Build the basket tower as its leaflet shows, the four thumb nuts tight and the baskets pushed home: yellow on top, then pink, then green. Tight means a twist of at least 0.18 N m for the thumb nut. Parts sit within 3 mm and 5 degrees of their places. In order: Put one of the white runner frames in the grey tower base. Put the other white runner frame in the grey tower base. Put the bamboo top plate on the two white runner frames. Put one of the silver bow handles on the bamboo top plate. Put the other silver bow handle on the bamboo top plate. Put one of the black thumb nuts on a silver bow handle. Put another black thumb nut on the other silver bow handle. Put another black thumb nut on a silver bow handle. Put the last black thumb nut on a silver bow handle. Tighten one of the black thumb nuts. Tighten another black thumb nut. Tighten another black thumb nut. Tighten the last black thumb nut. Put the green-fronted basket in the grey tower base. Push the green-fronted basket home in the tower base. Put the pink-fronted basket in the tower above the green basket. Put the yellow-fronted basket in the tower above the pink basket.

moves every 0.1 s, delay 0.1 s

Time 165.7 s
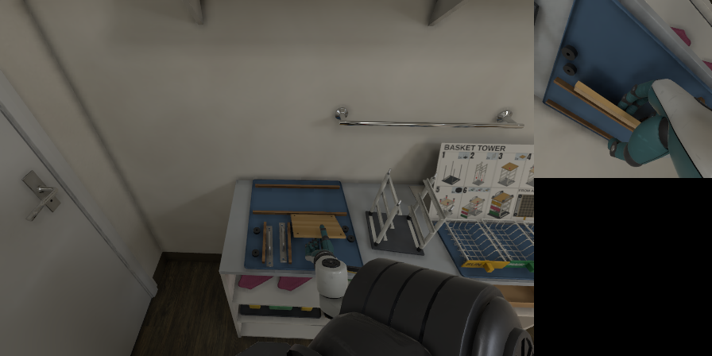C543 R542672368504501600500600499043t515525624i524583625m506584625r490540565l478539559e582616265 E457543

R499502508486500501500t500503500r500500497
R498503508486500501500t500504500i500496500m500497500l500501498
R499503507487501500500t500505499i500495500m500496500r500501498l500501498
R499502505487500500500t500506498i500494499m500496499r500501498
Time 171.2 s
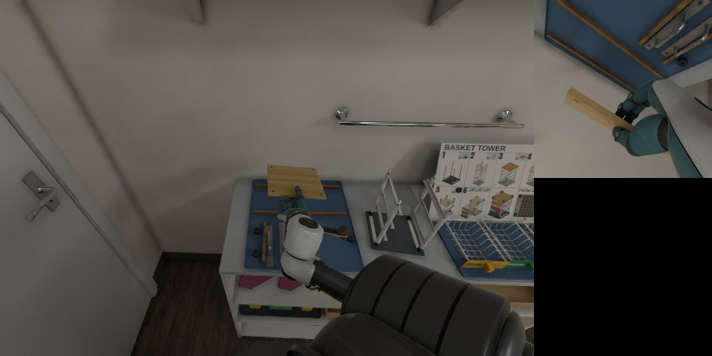C543 R519632380503484599490598517005t516543623i523563625m506564624r490544555l478542550e574621277 E457543

R484469510
R489479507501499500500
R493488503
R497494501
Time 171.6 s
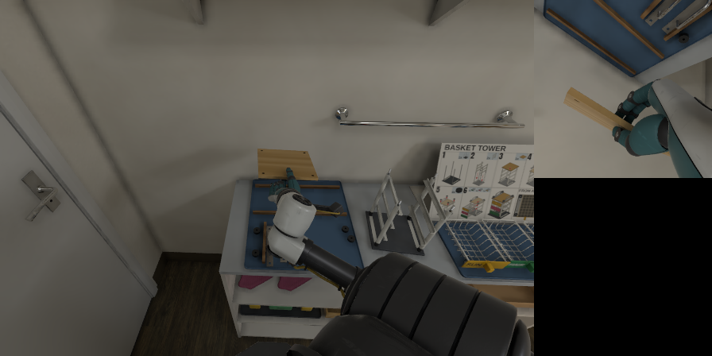C543 R513620384500483599489598517005t516543623i523563625m506564624r490544555l478542550e569622284 E457543

hold
hold
Rt502512495i500495499m500498500
hold
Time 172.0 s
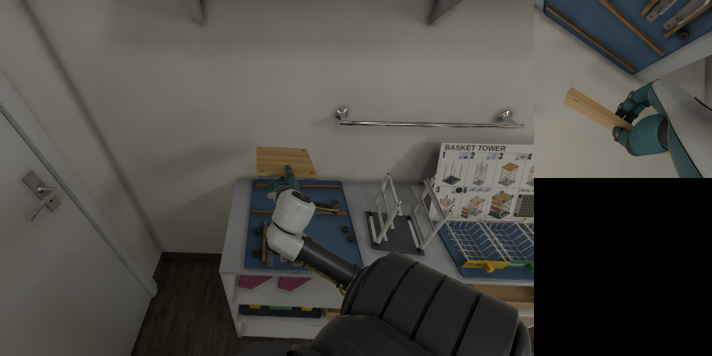C543 R512619385499483599489598517005t516543623i523563625m506564624r490544555l478542550e569622285 E457543

B497498498
B492495494
B486491490
R502498498500499500500 B480487485
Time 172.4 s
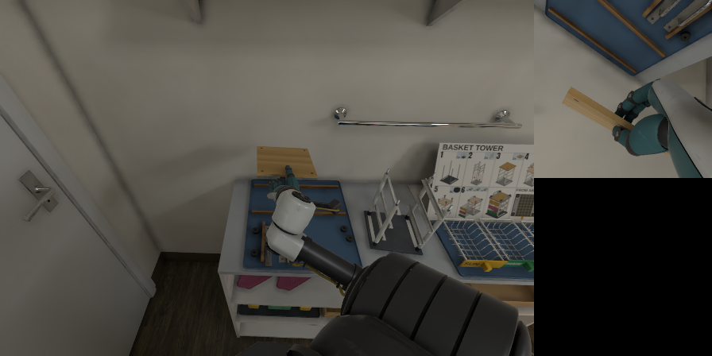C543 R513619385499483599489598517005t517544623i524564625m506564625r490544555l478542550e570622285 E457543

B474484481
B470481478
B467479476
B464478474
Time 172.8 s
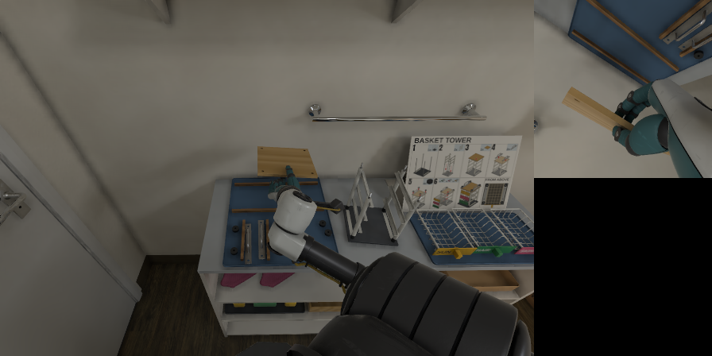C543 R513619385499483599489598516005t517544623i524564625m506564625r490544555l478542550e570621285 E457543

B462477473
R499497498 B462476472
B462476471
B462477472
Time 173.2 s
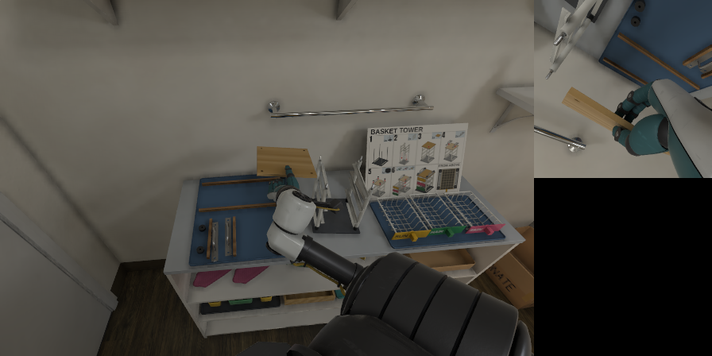C543 R512619385499483599489598516005t517544623i524564625m506565625r490544555l478542550e569622285 E457543

B464478474
B467479476
B471482479
B475485482
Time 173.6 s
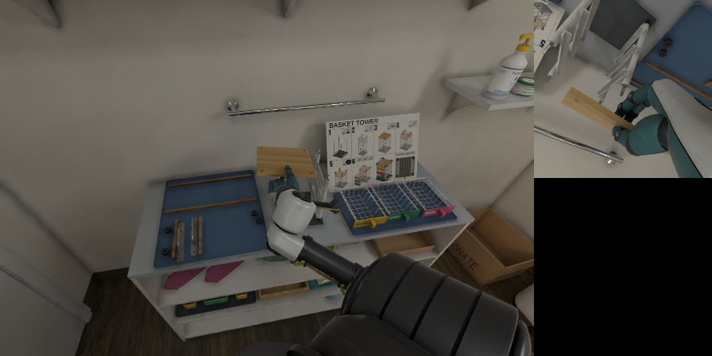C543 R512619385499483599489598516005t517544623i524564625m506565625r490544555l478542550e568622286 E457543

B481488486
B487491490
B492495494
hold
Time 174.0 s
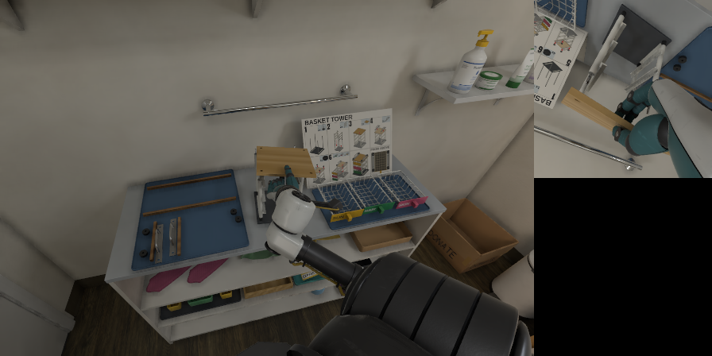C543 R511618385499483599489598517005t517544623i524564625m506565625r490544555l478542550e567622286 E457543

hold
R496499503
R496500507500499500500
R496502514501498500500
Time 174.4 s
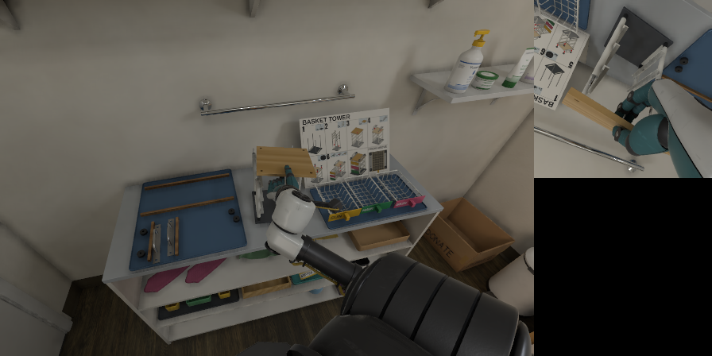C543 R512619385499483599489598516005t517544623i524564625m506565625r490544555l478542550e569622286 E457543

R494505520501496499500
R492506525500496499500
R490507528500496500500
R490507527500496500500
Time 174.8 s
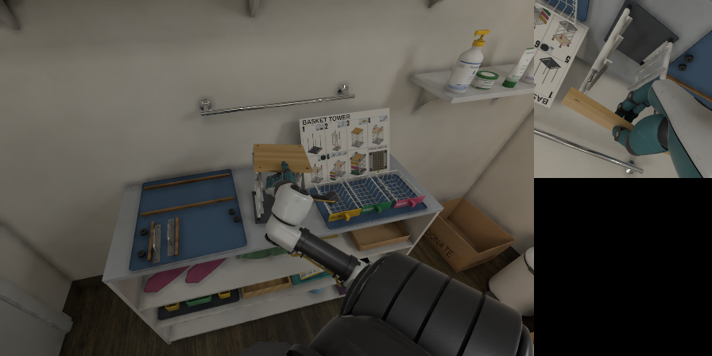C543 R510621393494483598489598516005t517544623i524564626m506565625r490544555l478542550e566622290 E457543

R492507523500496500500
R495505515500497500500
R497503509
hold
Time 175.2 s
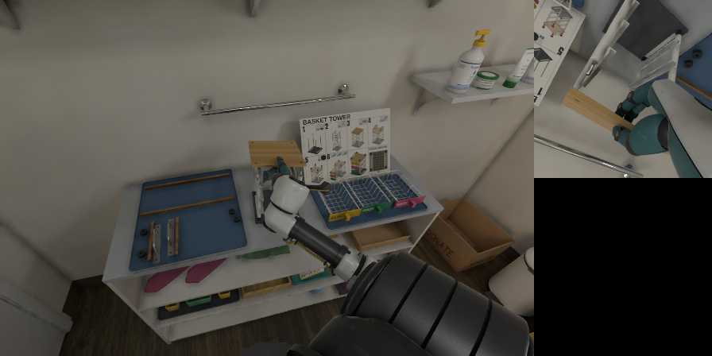C543 R507624402490483598488598515005t517544623i524564626m506565625r490544555l478542550e562623294 E457543

hold
R499498499
hold
hold
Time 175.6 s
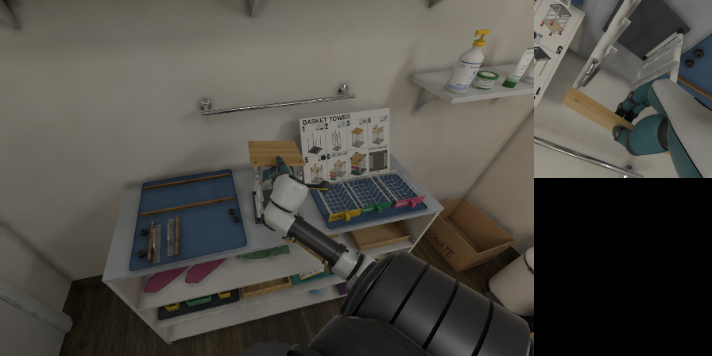C543 R507625404489484598488598515005t517544623i524564626m506565625r490544555l478542550e561623295 E457543

hold
hold
R500497498
hold
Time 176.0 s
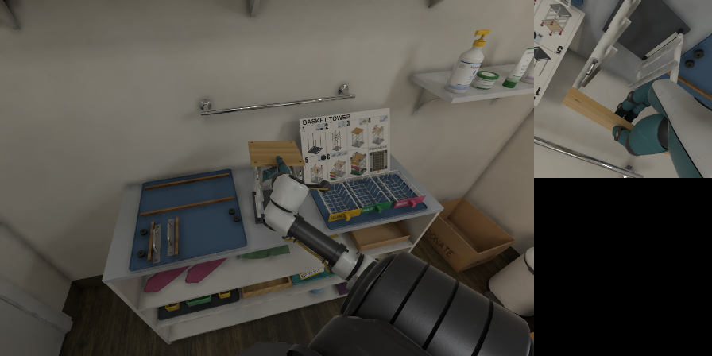C543 R507625404489484598488598515005t517544623i524564626m506565625r490544555l478542550e561623295 E457543

hold
R500499499
hold
hold
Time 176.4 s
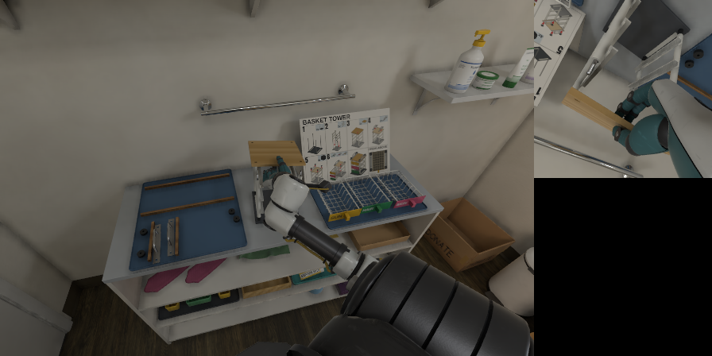C543 R507625403489484598488598515005t517544623i524564626m506565625r490544555l478542550e562622295 E457543

R499499499501500500500
R499501499502500500500
R500504499504500499500
R500506499506500498500
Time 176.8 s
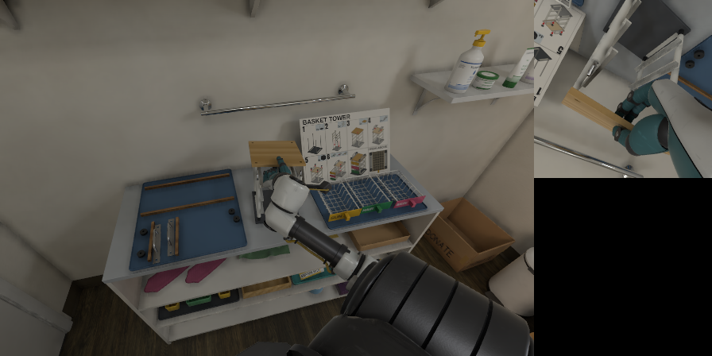C543 R507625403489483598488598516005t517544623i524564626m506565625r490544555l478542550e562623294 E457543

R501508498507500497500
R500509498507500498500
R500508498507500498500
R500508498507500498500
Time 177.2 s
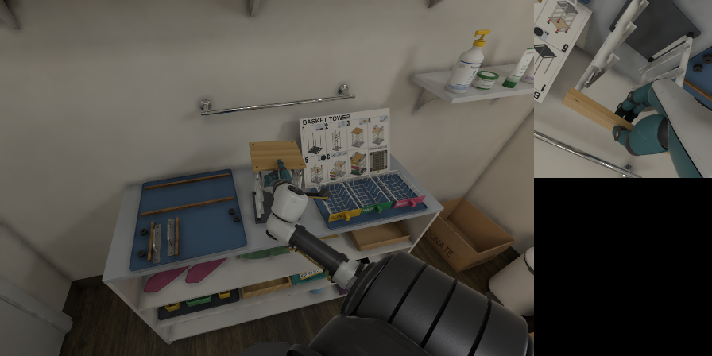C543 R508629403489475596491597524005t517544623i524564626m506565625r490544555l478542550e560625290 E457543

R500506498505499498500
R499504499503499499500
R499500499
hold
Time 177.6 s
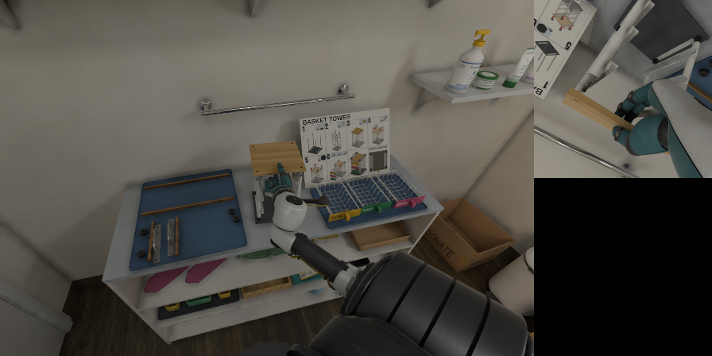C543 R508632403487469594493595531005t517544623i524564626m506565625r490544555l478542550e560626288 E457543

hold
R499498500501501500500
hold
R499498499500501500500
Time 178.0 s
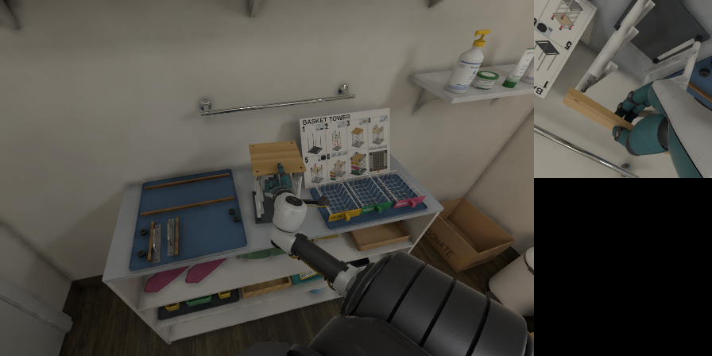C543 R508632403488468594493595531005t517544623i524564626m506565625r490544555l478542550e559626288 E457543

R499497499500501499500
hold
hold
hold
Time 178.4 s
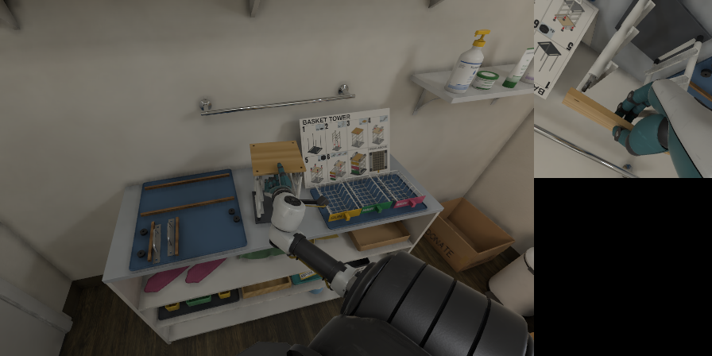C543 R508631403489468594494595531005t517544623i524564626m506565625r490544555l478542550e558627288 E457543

R499499499
R499501499
R499502499
R499503500
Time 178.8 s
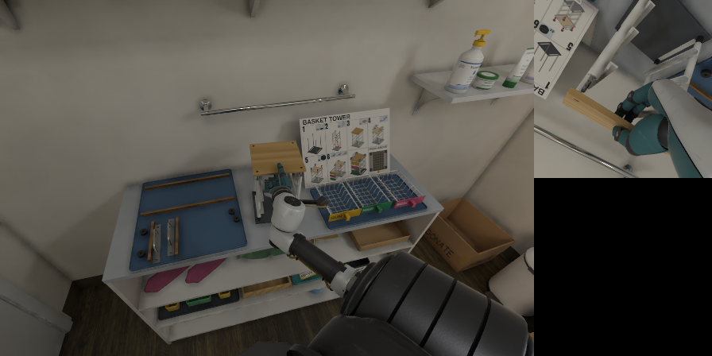C543 R508632403489468594494595531005t517544623i524564626m506565625r490544555l478542550e558627288 E457543

R499503500
R499504499
R499504499
R499504499
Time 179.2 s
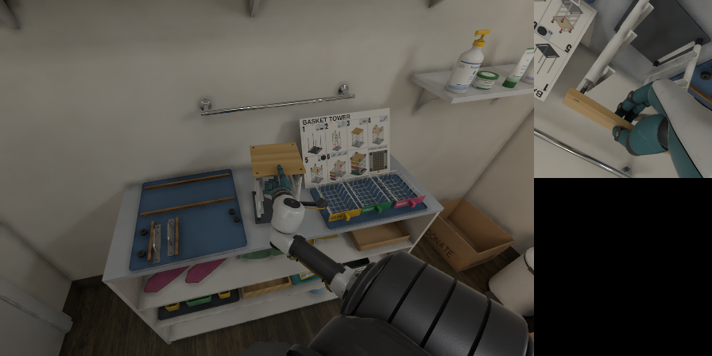C543 R508634403489468594494595531005t517544623i524564626m506565625r490544555l478542550e558627287 E457543

R499503500
R499503500
R499503499501500501500
R499503499
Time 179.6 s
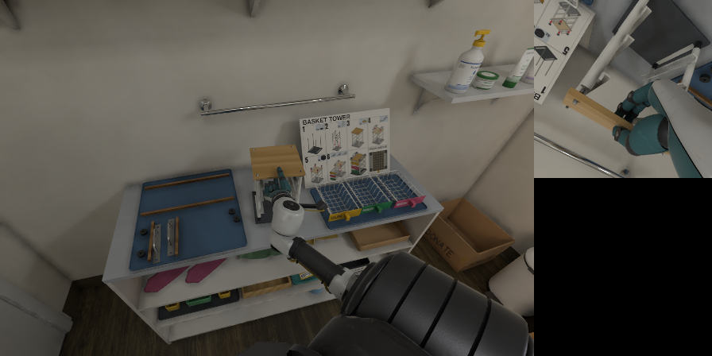C543 R508636403489468594494595531005t517544623i524564626m506565625r490544555l478542550e557628287 E457543

R500503499
R500503500
R499502499
hold
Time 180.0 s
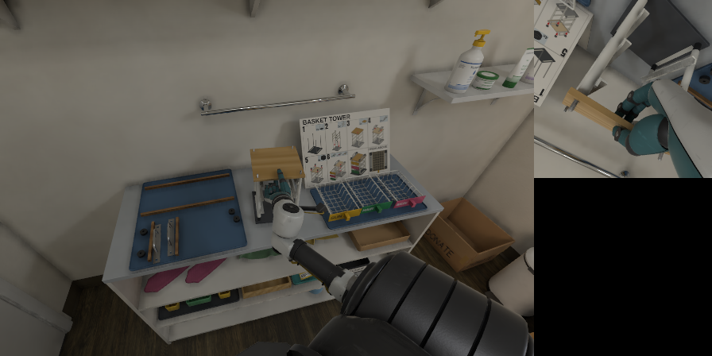C543 R508638403489468594493595532005t517544623i524564626m506565625r490544555l478542550e557628286 E457543

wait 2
Rt501506498i499498500m500498500
Rt500501500i500500501m500499500
Rt500498500i500502500m500502500
Rt500496500i500504500m500505500
Rt500485500i500510499m500511500r500499502l500499501
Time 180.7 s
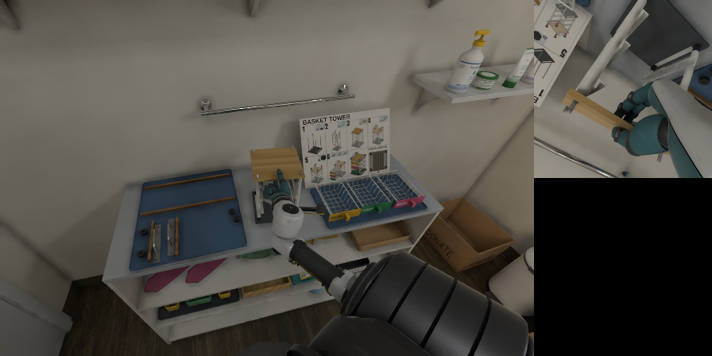C543 R508639403489468594493595532009t517542623i524565626m507566625r490544555l478542550e556628286 E457543

Rt499483500i500507499m500508500r500497504l501498505
Rt499486501i500502499m500502500r500498507l501498504
Rt499493501i500498500m500497500r500499504l501499506
R500498498r500500502
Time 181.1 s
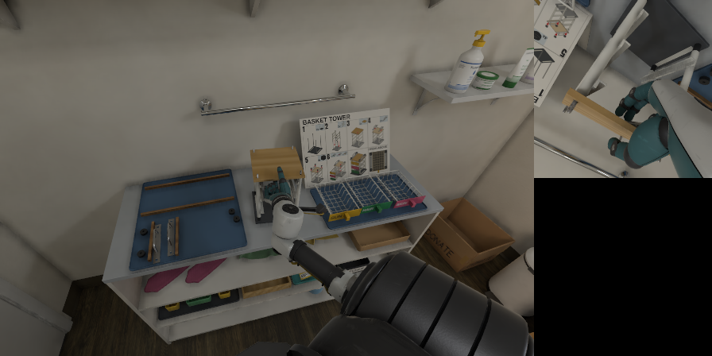C543 R508639403489467594493594532032t516525624i524572625m507573625r490541561l478540554e556628286 E457543

R500498495r500500502l501499504
R500499489
R501499482r500500502
R502499476r500500502l500500501
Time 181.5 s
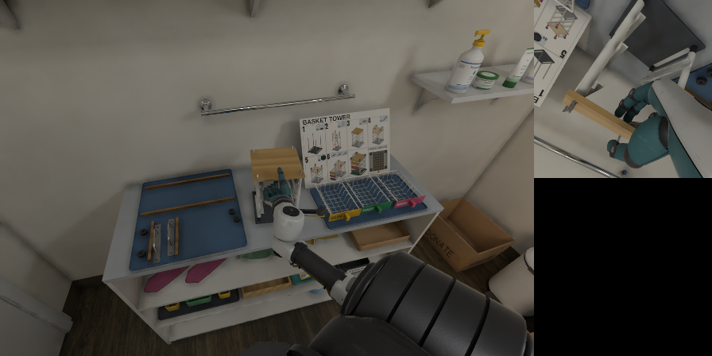C543 R508639400489468594493595532032t515524624i524570625m507571625r490541563l479539559e558628285 E457543

R503499471
R503499470
R502499473r500499501
R501499479
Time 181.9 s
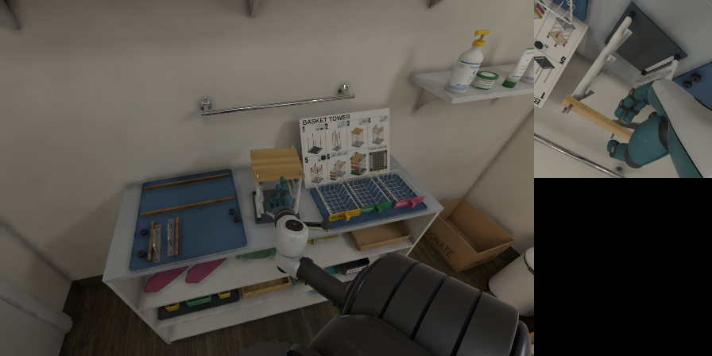C543 R509639389489468594493595532032t515524624i524570625m507571625r490541565l479539560e562628277 E457543

R500499486
R500499493
R499499497
hold
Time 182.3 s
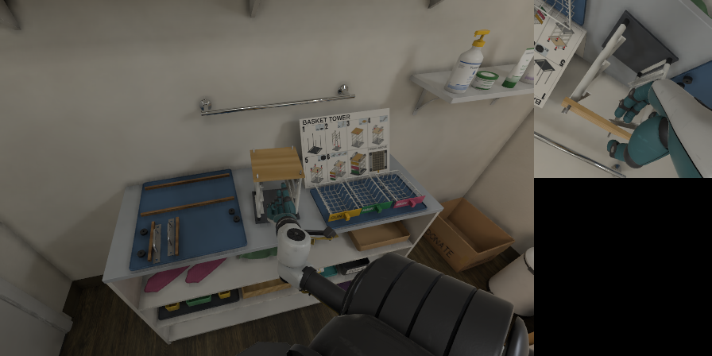C543 R510639384489467594493595532032t515524624i524570625m507571625r490540566l479539560e565627273 E457543

hold
hold
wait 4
R496498500498501502500t500503500i500499500m500499500
R493496499496502506500t500507498i500496499m500497499r500500499l500500499
